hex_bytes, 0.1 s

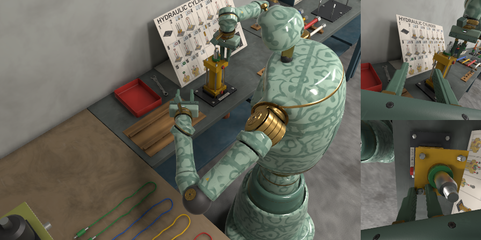R 166 1061 1368, 0 100 0, -86 0 51, 17. L -18 1036 1113, 5 3 100, 100 0 -5, 44. Base. Camera 1271, -3 73 68, 100 4 0

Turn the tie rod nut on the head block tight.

7FC7FF7F98047FF53BD8280080080080080080099F800800800
